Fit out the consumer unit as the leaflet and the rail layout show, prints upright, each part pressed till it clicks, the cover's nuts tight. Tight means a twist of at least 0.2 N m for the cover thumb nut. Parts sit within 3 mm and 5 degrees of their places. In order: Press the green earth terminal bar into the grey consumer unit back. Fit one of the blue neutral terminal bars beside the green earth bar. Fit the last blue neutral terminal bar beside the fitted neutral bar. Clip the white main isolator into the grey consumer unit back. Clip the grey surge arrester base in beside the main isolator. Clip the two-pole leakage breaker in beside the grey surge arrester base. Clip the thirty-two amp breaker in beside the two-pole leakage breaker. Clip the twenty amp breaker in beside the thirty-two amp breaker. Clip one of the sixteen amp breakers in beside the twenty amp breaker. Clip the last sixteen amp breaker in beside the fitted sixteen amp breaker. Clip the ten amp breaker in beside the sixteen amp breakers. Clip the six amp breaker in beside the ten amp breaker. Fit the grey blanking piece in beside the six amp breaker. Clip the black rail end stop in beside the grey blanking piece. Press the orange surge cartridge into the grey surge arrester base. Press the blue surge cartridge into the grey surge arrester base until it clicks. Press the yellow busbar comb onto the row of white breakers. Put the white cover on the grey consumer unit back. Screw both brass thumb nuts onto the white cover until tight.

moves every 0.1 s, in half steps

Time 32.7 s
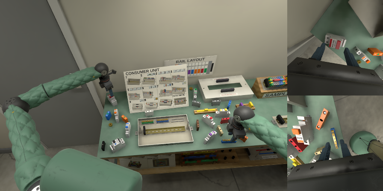C547 R602736372500600500497500400032e653670257 L417724466500600500557500418061e315663390

R496506500 L498498498
R496518500
R496536500500498500500
R496550500
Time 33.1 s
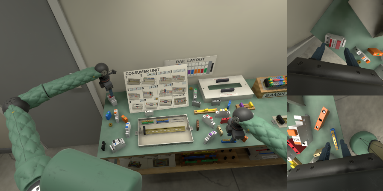C547 R602740373500600500498500400032e653671257 L417724466500600500557500418061e315663390

R498544500 L498498498
R498524500500500500468
R498508498 L498498498
hold
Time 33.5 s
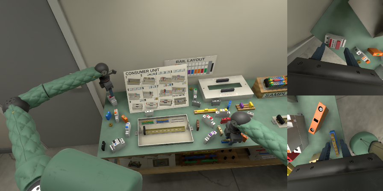C547 R602747373500600499498499400026e653672258 L417724466500600500557500418061e315663390

hold
hold
hold
R498494500
R498486500
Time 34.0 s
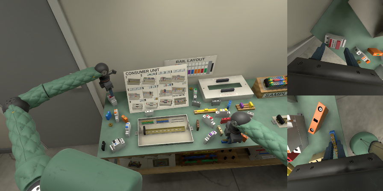C547 R602747373500600500498500400013e653672258 L417725466500600500557500418061e315663390

R496472500
R494442501
R487414505
R468400515
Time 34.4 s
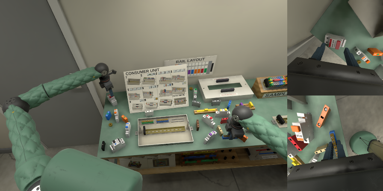C547 R600734374500600500498500400013e653671258 L417724466500600500557500418061e315663390

R449402529
R427424545500498500500e499484594 Le511504507
R408452557
R395476564500496500500
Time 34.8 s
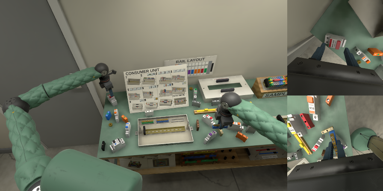C547 R586721382500600500499500400013e652668274 L417725466500600500557500418061e315663390

R391492564
R393496564502498500500
R393496564502498500500e465498635
R391496564500496500500e457494636 Le507512507
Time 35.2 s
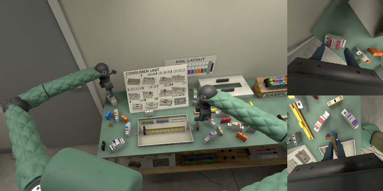C547 R564720396500600500501500400013e647667301 L417725466500600500557500418061e315663390

R391500566e453498632
R395512564502498500500e448508624
R404528559502498500500e442514617
R425550545
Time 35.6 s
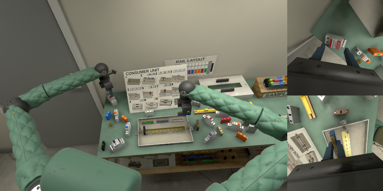C547 R539725411500600500503500400013e636668327 L417725466500600500557500418061e315664390

R445566531502498500500
R468570517
R485560507
R498540500
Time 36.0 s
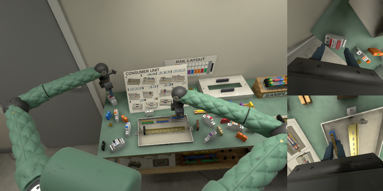C547 R533739415500600500504500400013e631674335 L417725466500600500557500418061e315664390

R500520498
R500506498
R500500498
hold
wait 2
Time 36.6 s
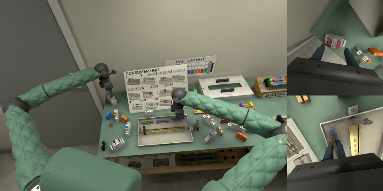C547 R533741415500600500504500400013e631676336 L417725466500600500557500418061e315664390

hold
R504498498
hold
hold
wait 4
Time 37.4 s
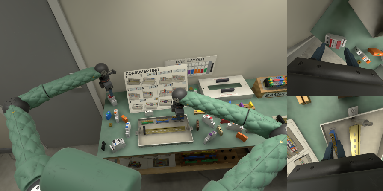C547 R533741415500600500504500400013e631676335 L417725466500600500557500418061e315664390

R500504496500498500500
R498512496
R498520498
R500522498
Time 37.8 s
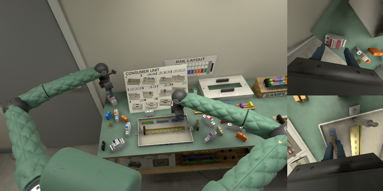C547 R533744415500600500505500400013e631677335 L417725466500600500557500418061e315664390

R502522498e493508509
R500518498
R500516498
R500522498
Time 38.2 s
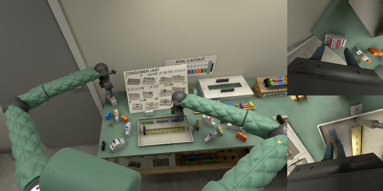C547 R533746415500600500504500400013e630677336 L417724466500600500557500418061e315664390

R500528496
R500534496
R502536496
R502534496
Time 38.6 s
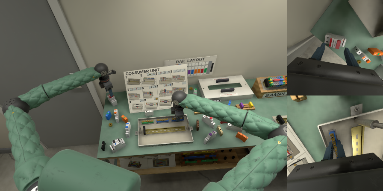C547 R533746415500600500504500400013e630678336 L417725466500600500557500418061e316664390

R502522496
R500510496
R500498496
R500490496
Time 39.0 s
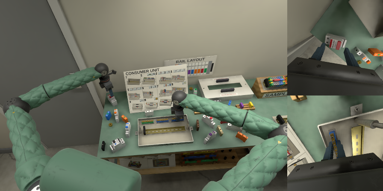C547 R533746415500600500504500400013e630678336 L417725466500600500557500418061e316664390

hold
hold
hold
hold
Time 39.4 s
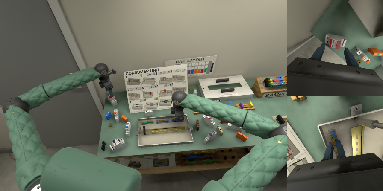C547 R533746415500600500504500400013e631678335 L417725466500600500557500418061e315664390

L500506496
L503520494
L503542494
L500554496
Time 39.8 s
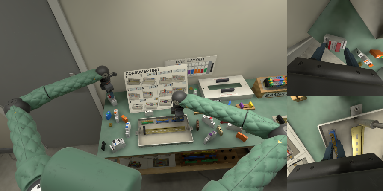C547 R533746415500600500504500400013e631678335 L417731466500600500557500418061e315666390

L500546498
L500530496500498500460
L500512496500498500460
L500502498500500500460
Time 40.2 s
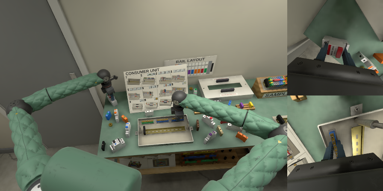C547 R533746415500600500504500400013e631678335 L417737466500600500558500419044e315669390

L500498498500502500490
R500490496500500500512 L500496498500500500490
L500488498500500500490
R500488496 L500472496
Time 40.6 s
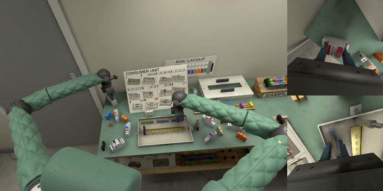C547 R533745415500600500504500400025e631677335 L417736466500600500557500418044e315669390

R500484498e493504509 L500438496e511478507
R500474500e495492510 L503408494e509468507
R502446500 L508392481500502500500e506462503
R502418498 L516398463500506500500
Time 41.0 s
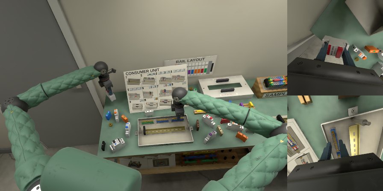C547 R533739415500600501504501400025e631674335 L418720464500600500557500418044e315662389

R500414496 L523428448500510500500
R500424496 L534458437500514500500
R502452498 L554484419500518500500
R510478499498500500540 L574494405500520500500
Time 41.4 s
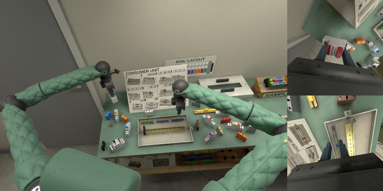C547 R533724415500600500504500400025e631669335 L427710448500600501547500412044e315659389

R531494495498504500540e507496489 L586498402498520500500e541496530
R555498493500510500540e519498470 L596496403498522500500e553492537
R581498490502514500540e531502451 L600494405500522500500e564494542
R602498488500516500531e534506437 L599496409500522500500e572498545
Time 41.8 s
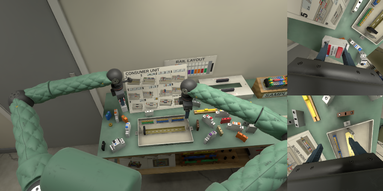C547 R547724414500600500497500400094e636668327 L448710428500600500532500405044e324657395

R618496487500520500500e533504427 L599496409500522500500e584500548
R624498488500520500500 L597496411500522500500e588500547
R626498488500522500500 L597498411498522500500e594496545
R626498486500522500500 L595498413498520500500
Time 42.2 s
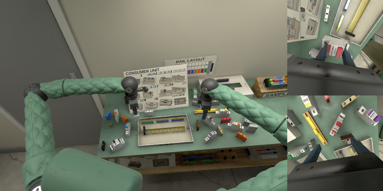C547 R573724412499600500481500402096e644668309 L469710410499600500516500401044e341655405

R622494488500520498500 L586498420500518498500
R624496488500520498500e516500443 L575504427500518498500
R620496488500520500500e513498451 L551520449500512500500
R624496488500522500500e513500451 L532538465500508500500
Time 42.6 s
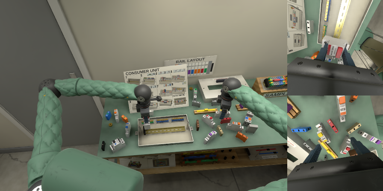C547 R601724410499600500467499406096e649668294 L484714397499600500506500400044e358655412

R622496488500522498500e510504459 L514554483
R624494490500522498500e507502467 L505556494500502498500
R620496488500520498500 L498542498
R614496487500520498500 L498520498
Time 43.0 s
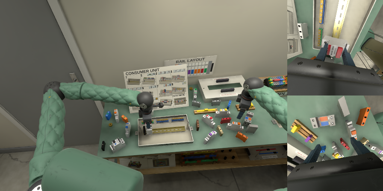C547 R627724408500600500452500412096e651668284 L486724396500600500504500400044e361661413

R599498490500516498500 L496506498
R577502491500512500500
R549514495500508500500
R524526496500506498500
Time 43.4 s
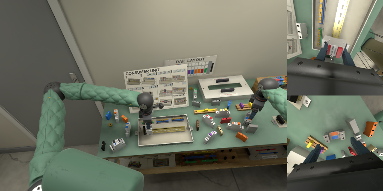C547 R642727407499600500445499416096e652669280 L486725395500600500504500400044e361662413

R506526499
R500518498
L498496498
hold
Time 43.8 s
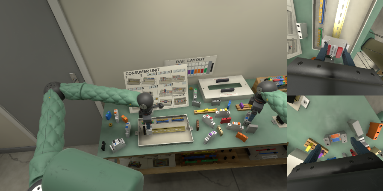C547 R643731407500600499445500417096e652670280 L486725396500600500504500400044e361662413

hold
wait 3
R496496500
R494496499
hold
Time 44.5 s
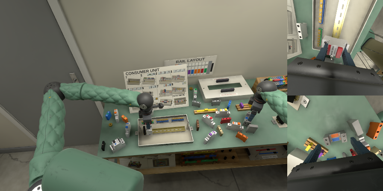C547 R642731407500600500445500417096e652670280 L486725396500600500504500400044e361662413

hold
hold
L494504499
L490514499
L488524499
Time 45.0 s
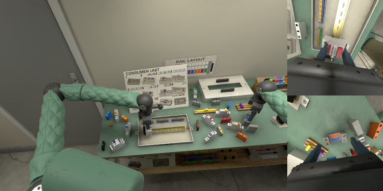C547 R642731407500600500445500417096e652670280 L485728396500600500504500400044e360663413

L490530499
L494530499
L496528498
L498522498
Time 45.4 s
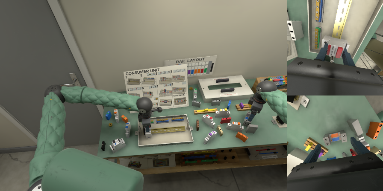C547 R642731407500600500445500417096e652670280 L484734396500600500504500400044e359667413

L498518498
L498520498
L498526498
L498532500
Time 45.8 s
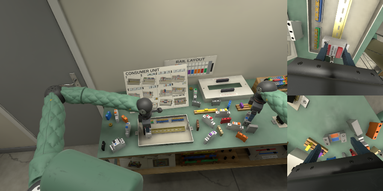C547 R642730407500600500445500417096e652670281 L484735396500600501504501400044e359668413

L498538500
hold
L498536498
L498524498
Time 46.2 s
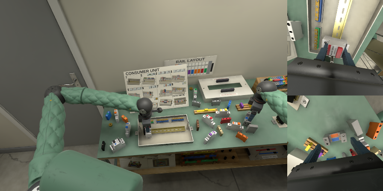C547 R642731407500600500445500417096e652670281 L484735396500600501504501400044e359668413

L498512498e506504503
L498502498
L498492498
hold
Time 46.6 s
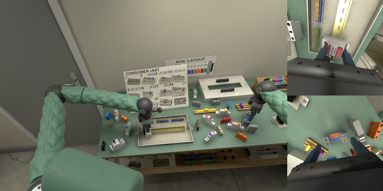C547 R642731407500600499445500417096e652670281 L484735396500600501504501400044e359667413

L498490498
hold
hold
R496506498
R496518498
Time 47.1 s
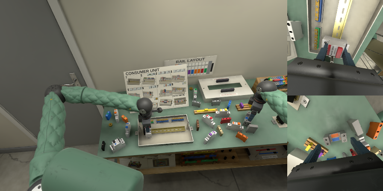C547 R642731407500600500445500417096e652670280 L484735396500600501504501400044e359667413

R496540496
R496552496
R496548498
R496528498502498500460
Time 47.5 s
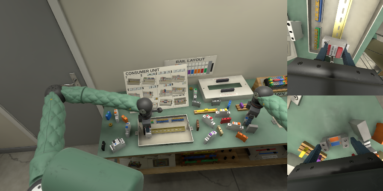C547 R642741407500600499445500417096e652673281 L484735396500600501504501400044e359667413

R498512498502498500460
R498502496500500500460
R498498498500500500490
R498496498500500500490 L498492498498500500512
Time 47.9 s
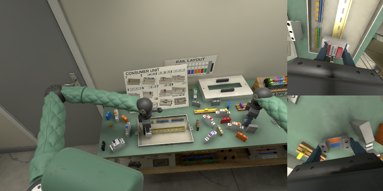C547 R642743407500600500445500416085e652673280 L484735396500600500504500400044e359667413

R498488498500500500490
R498474498 L498490498
R492444499500504500500e499488514 L496484498
R484414498500508500500e498480516 L496474498500500500500e504502500
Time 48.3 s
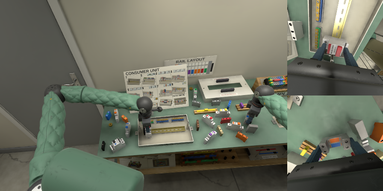C547 R641735407500600500444500417085e652672280 L484732396500600500504500400056e359666413

R464396498500516500500 L492448499e498478500
R442398494500526500500 L484430498e494460495
R414420494500540500500 L466436499
R394452492498550500500 L442462496
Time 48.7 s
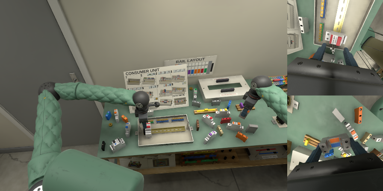C547 R627718406500600500426500433085e652668280 L479721395500600500504500400056e355660411

R378472494498558500500e494490538 L414478500
R372490492500560500500e494494538 L389494501
R370496491500562500500e492494545 L373498500
R372496490500562500500 L371498500
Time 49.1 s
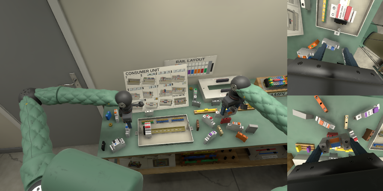C547 R601716404501600500404501471085e651666286 L456719396500600500504500400056e333659401

R374496492500562502500 L369498499
R372498492500562502500 L367498499e376510414
R374498492500562500500 L369498499e383508406
R372496492500562500500 L369498501e389512399
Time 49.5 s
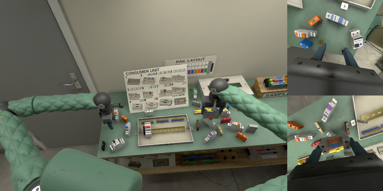C547 R578716402501600500401501510085e648665297 L431719396501600500504500400056e306661382

R372498492500562502500 L367500499e396518391
R372496492500564502500 L367498499e403514384
R374496492500562500500 L369498499e413514381
R374498490500562500500 L369498501e423514378
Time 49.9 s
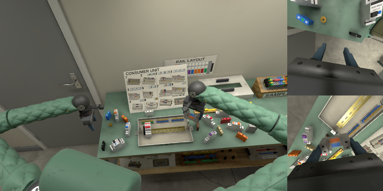C547 R547716400500600500419500558085e642664314 L400719395500600500504500400056e284664355

R372496490500562500500 L367496501
R374498490500564500500 L369496499
R376496492500562500500e444494601 L378496498
R378498492500560502500e436494600 L388498499
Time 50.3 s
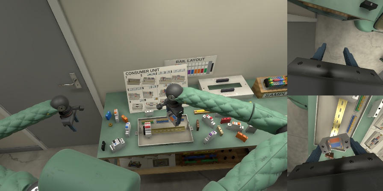C547 R520716398501600500453500588085e632663334 L372719395501600500504500400056e270667326

R382500491500558502500e430494598 L408498499
R392506491500556502500e429500590 L432498499
R410520493500546500500e438510576 L460496498
R436538494500534500500e452518556 L482496498
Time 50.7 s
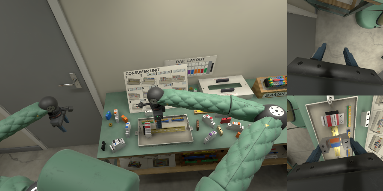C547 R500718397501600500485501599085e618663352 L359720395501600500504500400056e266670311

R462550494502522502500
R484552496502510502500
R494536495
R500520496
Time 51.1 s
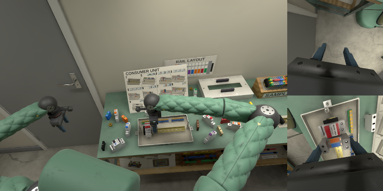C547 R494729396500600500496500600085e614668357 L359719395500600500504500400056e266670310

R500506498500500500500
hold
hold
hold
hold
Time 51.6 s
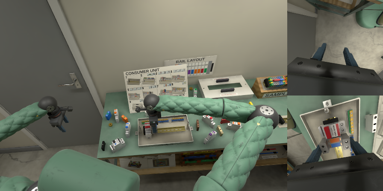C547 R494730396500600500496500600085e614669357 L359719395500600500504500400056e266670310

hold
R504496496 L502496496
R506498497 L504496496
hold
hold
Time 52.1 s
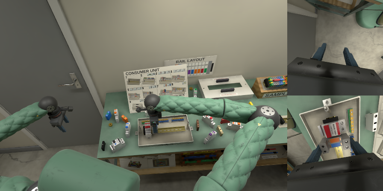C547 R495730396500600500496500600085e614669356 L359719395500600500504500400056e266670310

L502496498
hold
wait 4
R498506498
R494516497
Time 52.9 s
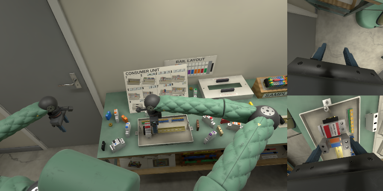C547 R494731396500600500496500600085e614669356 L359719395500600500504500400056e266670311

R492528497
R494534497
R498536498
R500532498
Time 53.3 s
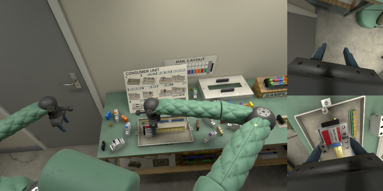C547 R493738396500600500496500600085e613673358 L359719395500600500504500400056e266670311

R502524498
R502518498
R502520498e496508504
R502526498
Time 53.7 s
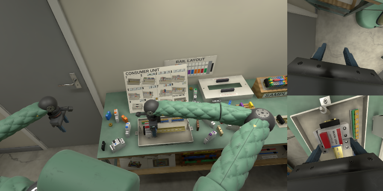C547 R493741396500600500496500600085e613675358 L359719395500600500504500400056e266669311

R502532498
R502538498
hold
hold
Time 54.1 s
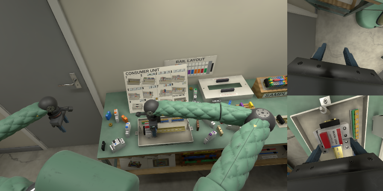C547 R493741396500600500496500600085e612674358 L359719395500600500504500400056e266669311

R502526498
R502512498
R502502498
R502494498
